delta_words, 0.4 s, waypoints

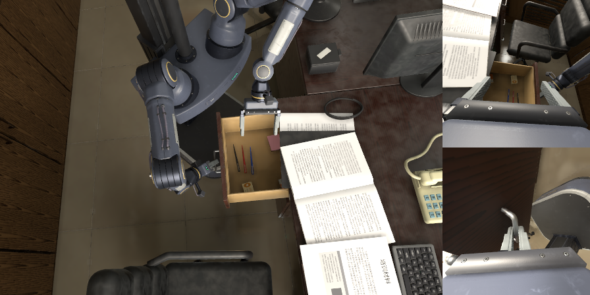R -144 1358 429, 57 60 56, -69 72 -6, 10. L 47 1066 449, -7 72 -70, -99 -15 -6, 110. Camera 1438, -8 94 34, 100 8 0

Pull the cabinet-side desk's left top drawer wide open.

R left 78 down 2 near 9 tipleft 1 close 10 L left 37 down 41 away 65 tipaway 4 ccw 6 tipright 7
